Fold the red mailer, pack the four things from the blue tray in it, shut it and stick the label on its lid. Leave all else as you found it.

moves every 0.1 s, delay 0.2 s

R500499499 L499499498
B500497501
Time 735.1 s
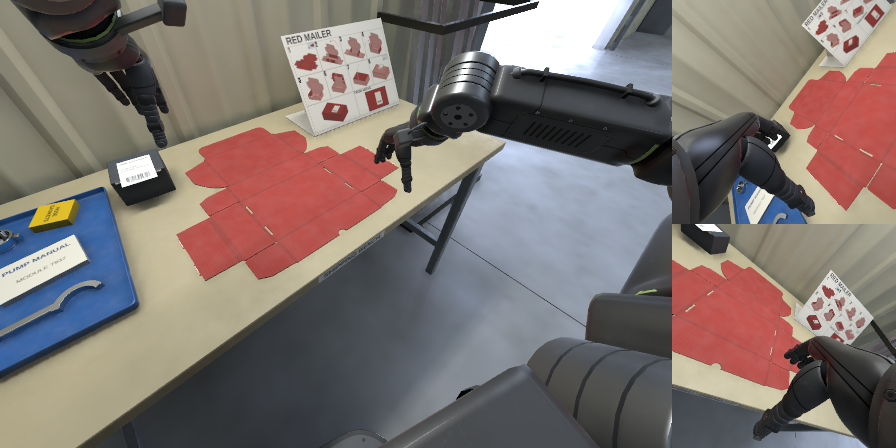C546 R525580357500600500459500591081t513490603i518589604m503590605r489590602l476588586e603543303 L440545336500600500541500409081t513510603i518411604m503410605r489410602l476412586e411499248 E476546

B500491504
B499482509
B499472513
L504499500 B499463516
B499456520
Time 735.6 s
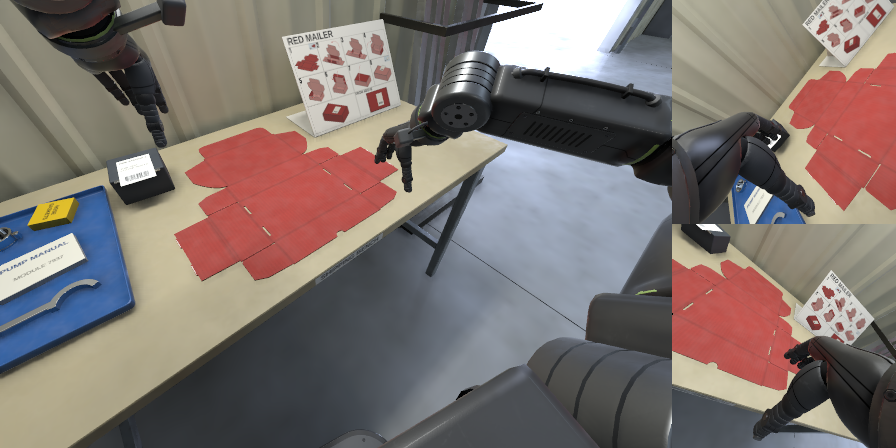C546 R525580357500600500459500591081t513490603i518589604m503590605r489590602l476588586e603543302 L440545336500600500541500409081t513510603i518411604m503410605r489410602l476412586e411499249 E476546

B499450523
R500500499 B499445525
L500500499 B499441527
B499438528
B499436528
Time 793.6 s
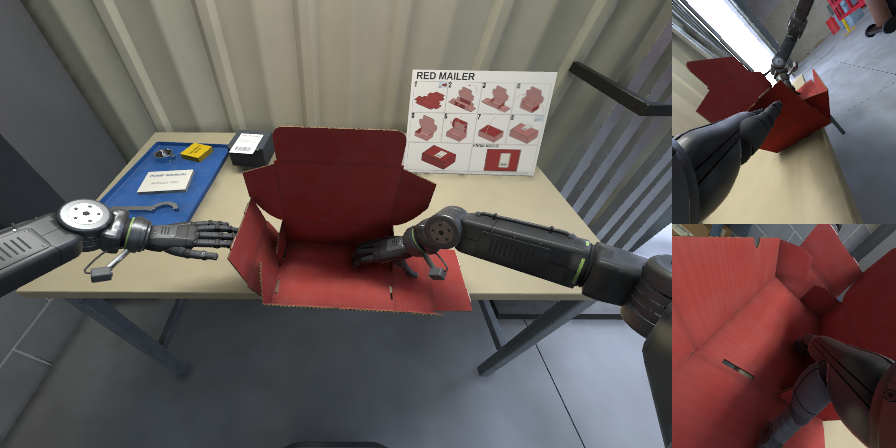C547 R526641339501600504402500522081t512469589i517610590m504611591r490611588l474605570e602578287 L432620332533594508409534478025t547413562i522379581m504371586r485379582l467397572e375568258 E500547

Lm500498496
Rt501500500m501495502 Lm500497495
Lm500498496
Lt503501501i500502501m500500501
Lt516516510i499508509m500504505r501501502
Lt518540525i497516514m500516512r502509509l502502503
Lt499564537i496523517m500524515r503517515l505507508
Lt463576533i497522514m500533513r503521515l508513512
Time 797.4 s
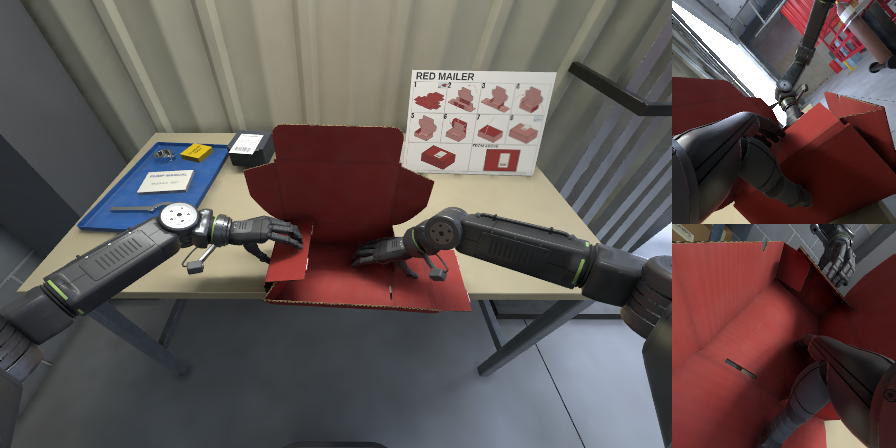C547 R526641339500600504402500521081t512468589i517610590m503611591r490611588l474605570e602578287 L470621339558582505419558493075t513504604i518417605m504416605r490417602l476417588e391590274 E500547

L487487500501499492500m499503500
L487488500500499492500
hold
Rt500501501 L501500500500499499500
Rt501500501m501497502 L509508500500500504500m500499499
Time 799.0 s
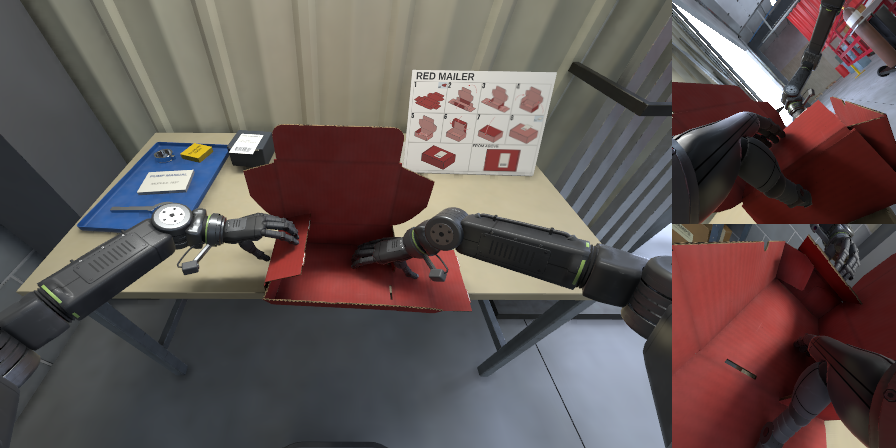C547 R526641339501600504402500522081t513469588i517610590m503611590r490611588l474605570e602578287 L468619339562578507422562492074t513504604i518418605m503417605r490417602l476417588e390591272 E500547

L509513502499502513500t500495500i500508500m500506500r500504500l500503501e503490513
L506513501499503514500t500499500i500506500m500505500r500505500l500508502
L505515501499503516500t500491501i499505501m500502501r500506500l501506502
Rm502497502 L505520501498503518500t500491500
Rt499500501 L506525501498503520500t500490500i500508501m500505501r500505500l500501500
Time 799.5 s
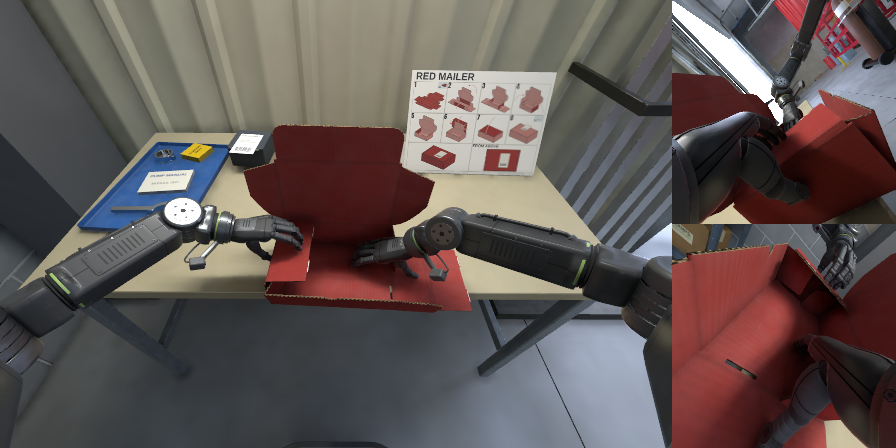C547 R526641339500600504402499522081t512469589i517610590m503611591r490611588l474605570e602578287 L470621339551586504414551494064t513498604i518423604m503420604r490424602l476423590e391587276 E500547

L507529501498503522500t500495500l500501500
R502502503500500500500t500500501 L502502504499500500500t500496500i500512501m501509502r500508500l500502500
R502502504m504497502 L502503504499499497500t500496500r500509501l500502500
Rt500500501
Rt499501500
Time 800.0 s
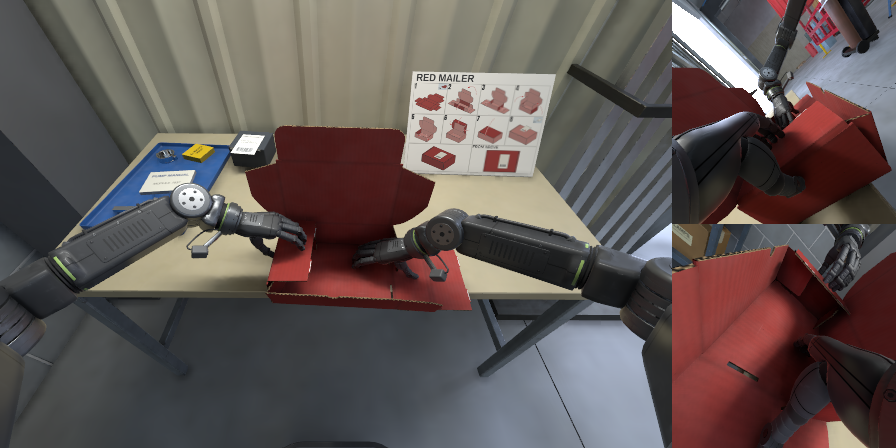C547 R527641339500600504403499522081t511469589i517610590m502611591r490611588l474605570e603578288 L470621340539592503408539497059t513490605i517419604m502418603r489423602l477428591e392584281 E500547

Rt498501500
Rt500500499
Rt499501500m501497501
Rt500501500m500496501
R501499500t500503503i500496503m500494504r500497503l501498503
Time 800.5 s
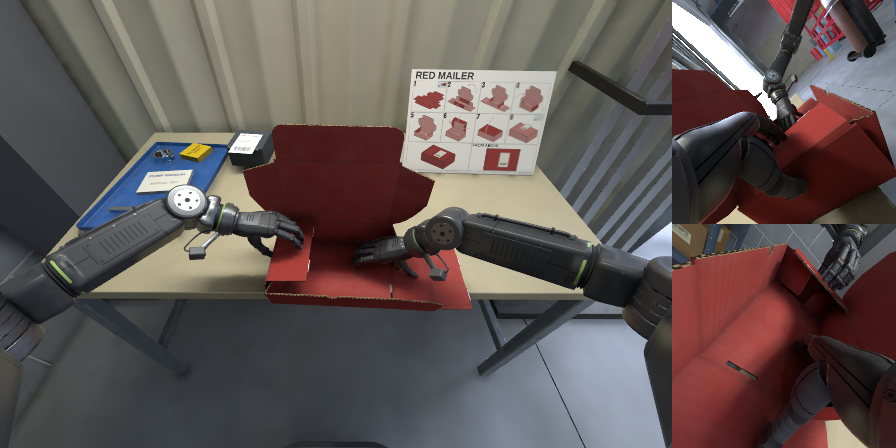C547 R526641339500600504403499523081t512469589i517610590m504611591r490611588l474605570e602578286 L470620340542591503409542497058t513493605i518424605m504421605r489428602l477429591e391584278 E500547

R500486499t501505504i500494504m499495504r500495504l501497504
R499472497498501499500i500495504r500495504
R493462491497505496500t500503503i500496504m499496504r500495504l501496505
R487460483495509493500i500497503m500496504r500495504l501495505
R480463476493515490500t500501501i500496503m500496503r500495503l501496504
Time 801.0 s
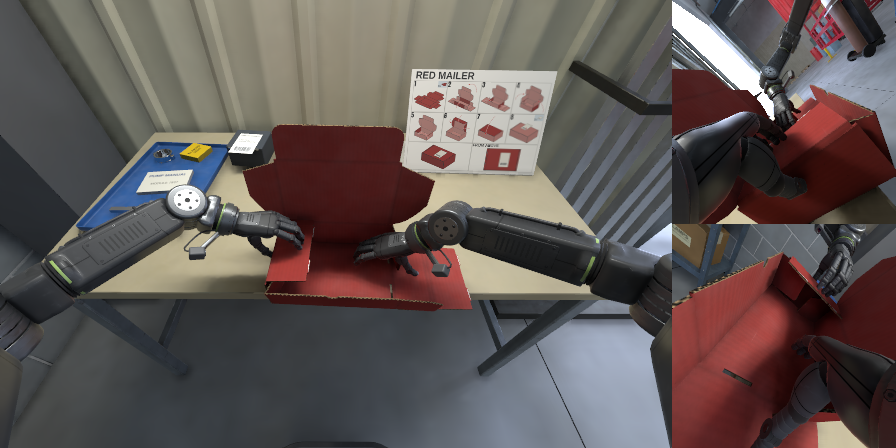C547 R526635338500600503403500523081t513473592i517605594m504606595r490606592l475602573e603576286 L470620340542591503409542497058t513493605i518424605m504421605r489428602l477429591e391584278 E500547

R476469471492520489500t500502502m500497502
R475480469493523491500t500503502e487486515
R476491469494525494500t500503502e485493514
R477498470495526495500t500505502i500496502m500498501
R478503471496525495500t500517507i500489505m500494502
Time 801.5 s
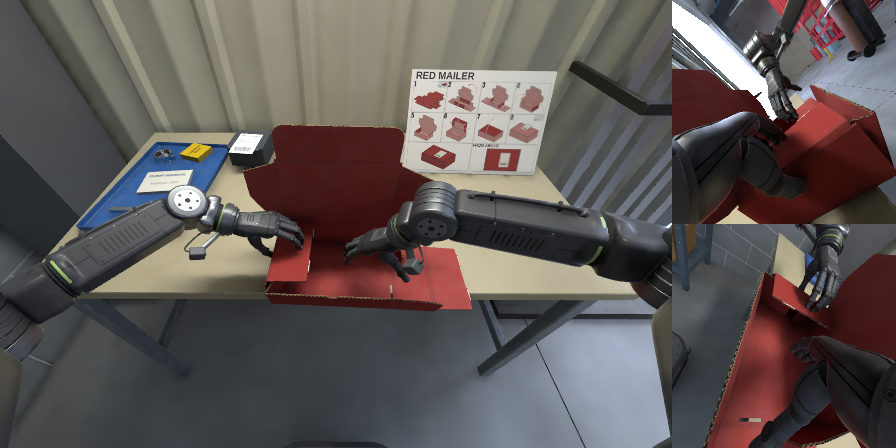C547 R517621326514599491414516548081t513476596i517601597m503601599r490601595l476598578e601568291 L470621340542591503409542496058t513492605i518424605m504421605r489428602l477429591e391584278 E500547

R483511478497520496500t500503502i500498501m500499500
R489522485498513498500t500496499i500504498m500502499
R495532491
R499534497
R500524506
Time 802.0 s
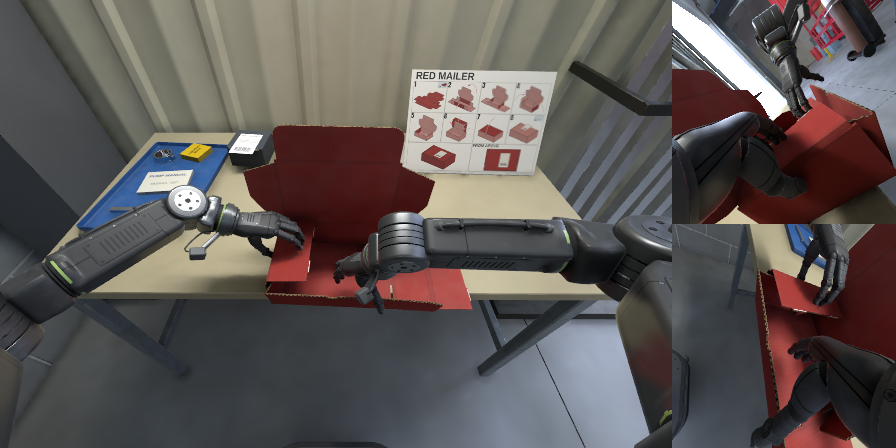C547 R509626315516597482434524571081t513481599i517598598m503599599r490601595l476598578e593570296 L470621340542591503409542496058t513492605i518424605m504421605r489427602l477429591e391584278 E500547

R501514513
R502509516t499501500
R502509513 Lt500494499i500506500m499504500r500503500l500502500
R501510507 L501500499i500506500r500501500
R501512503 Lt500494500i500506500m500504500r500501500l500502500
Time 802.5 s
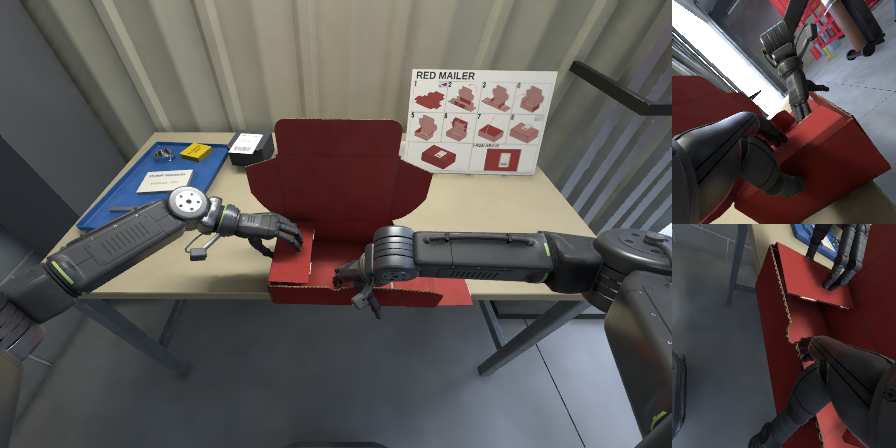C547 R509635319515597481434524571081t513478597i517600597m504600599r490601595l476598578e592575295 L470622339541591503409541496051t513490605i518428605m504425605r489430603l477429591e392584278 E500547

R502512502m498504500 Lt501493500r500501499l500502500
Rt499500500 Lt502492500i500505500l500502500
Rm497507501 Lm500502500r500501500l500502500
Rm497508501
Rm496509501
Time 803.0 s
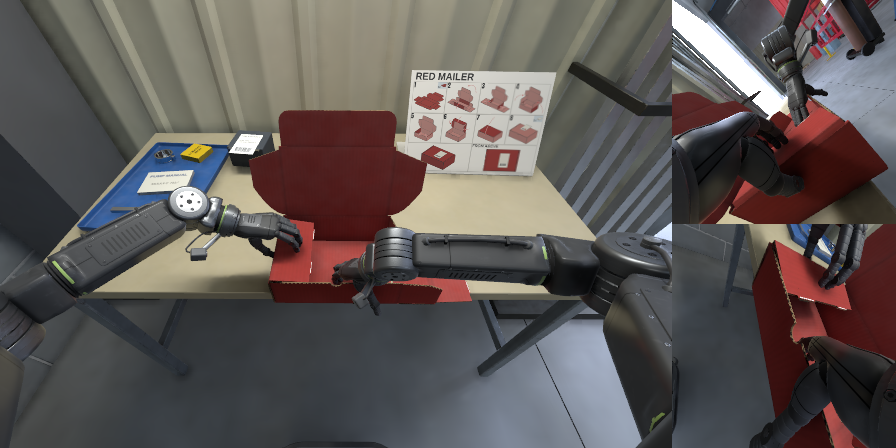C547 R509636321514598484434521572081t512479597i517600597m505595598r490601595l476598578e592577296 L470622340540591503409541496047t512489605i517431605m504428605r489433602l477433591e392585279 E500547

Rm496510501 L501502500t502495500i500503500
Rm495512500 L502505501499499501500t500498500i500501500m500501500
Rm495513499 L503508501499498501500t500501500i500499500m500499500r500499500l500499500
Rt500500499m495514499 L504511501499498502500t500502500i500498500m500498500r500498500l500498500
Rm495515498 L504513501499497502500t500502500i500497500m500497500r500497500l500497500
Rm494515498 L504514501499497502500t501502500i500497500m500497500r500497500l500497500
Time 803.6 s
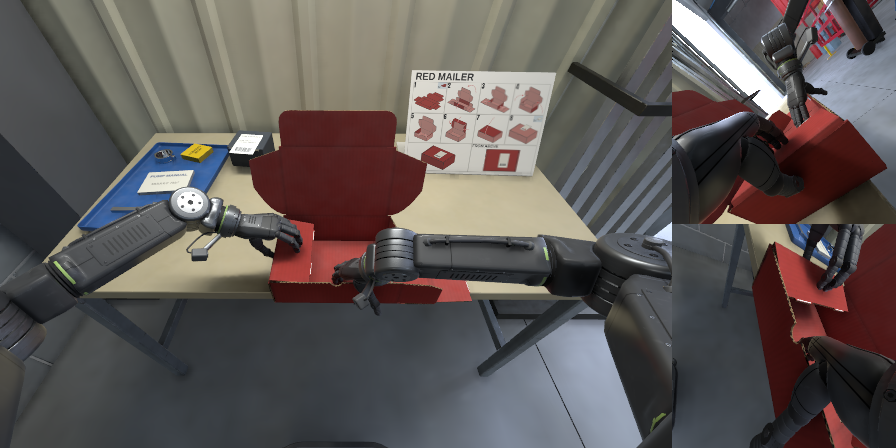C547 R509636321513598485433520572081t512478597i517600597m505596599r490601595l476598578e592577296 L470623340540592503408540495048t511490605i517431605m503429605r489433602l477434591e392585279 E500547

Rt501499499 L503513501499497502500t501505500i500496500m500495500r500493500l500493500
Rt500499500m494515497 L502511501t502504500i500497500m500496500r500494500l500492499
Lt502503500i500498500m500497500r500495500
Rm494515496 Li500501501m500500501
Rt500500501m493516496 Lt500497500i500504501l500501501
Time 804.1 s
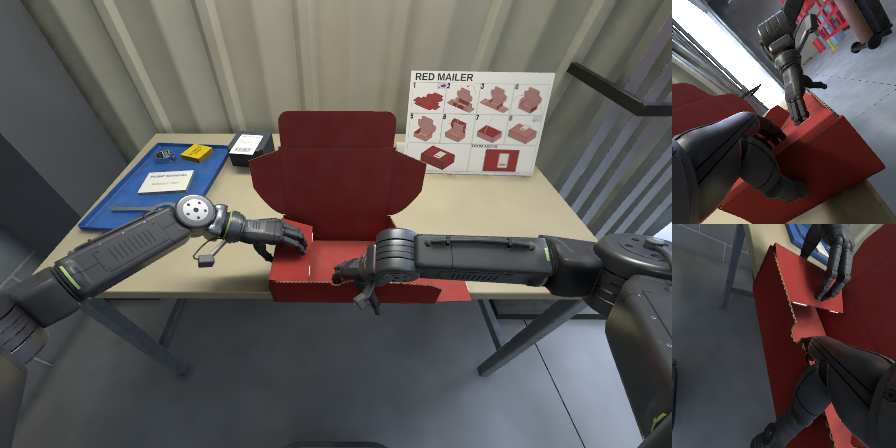C547 R509636321513598485433519572081t512478596i517600597m504597600r490601595l476598578e592577296 L471626340538592504408538491063t512497605i517422605m503420605r489423602l476425591e392586279 E500547

Rm493516495 L500505502499500502500t500491500i500508501m500504501r500501500l500503501
Rm493517495
Lr500502500
Rm493515495
L501507502499500504500r500502500
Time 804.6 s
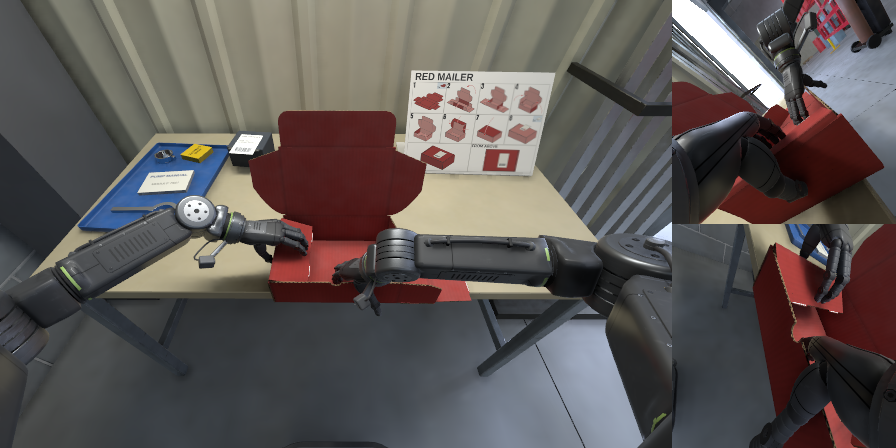C547 R509636321513598485433519572081t512478597i517600597m503600599r490601595l476598578e592577296 L471626340538592504408538491063t513495604i517421605m503419605r489421602l477426592e392586279 E500547

Rt499501500m496506498 L501511503498501510500m500504500
Rt499501500m498500501 L501514503498502515500r500502501
Rt500501500m499495503 L501518503498503518500r500502501
Ri501499501m500492504 L501521502498503519500e510489517
Rm500490505 L500524502497502520500r500502500
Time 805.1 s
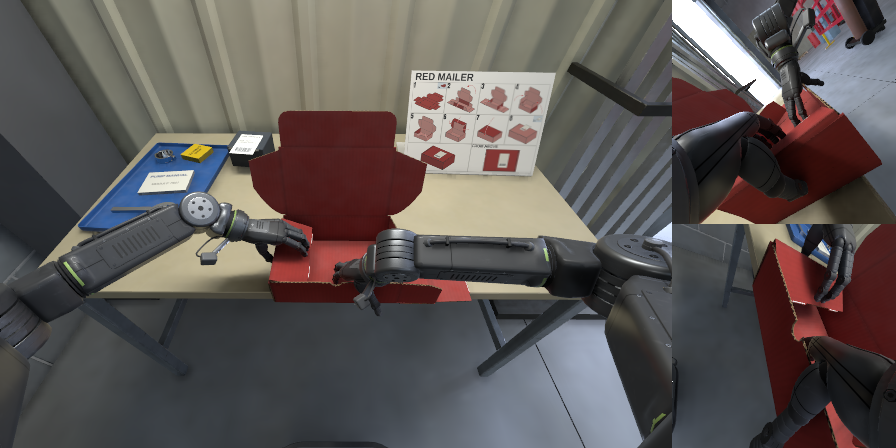C547 R509637321513598485434520572081t512478597i517601597m498614593r490601595l476598578e592577296 L471627341531595503405531492062t513494605i518420605m504418604r489421602l477426592e393584282 E500547

Rm501487506 L499526502497502521500
Rm502486507 L498528501497503522500r500503501
Ri502498501m503485507 L496529501497503521500
R500502504499500500500t500501500m504482508 L499503504499500498500
Rm504480508 Lr501507503
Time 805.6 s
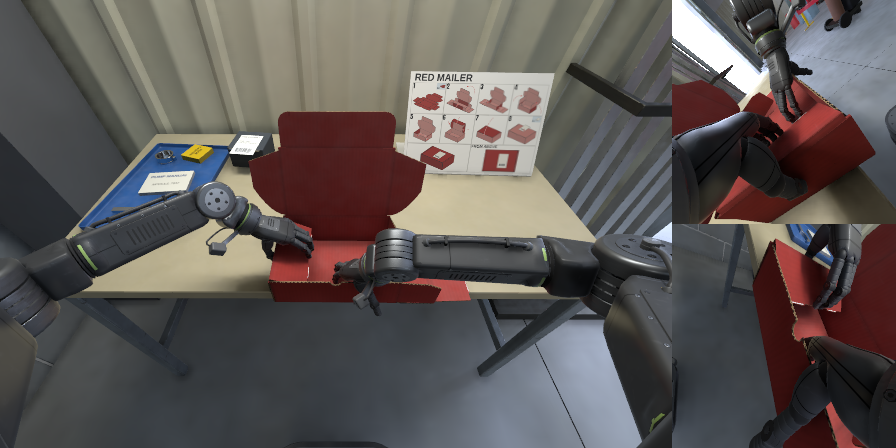C546 R509637322513598485434520572081t513478597i517601597m498613594r490601595l476598578e591577297 L471627342511599503401511496067t513493605i517414603m503415602r489416600l477426592e396579288 E500547

Rm504479507 Lt500491500i500513502r500504501
Rt501499499i499500500m504481506 Lt499485500l500503501
Rt500499499
Rt500498499m502487504 Lt500482500i499511501m500503500
L500497500500499500500t500480500i499512501
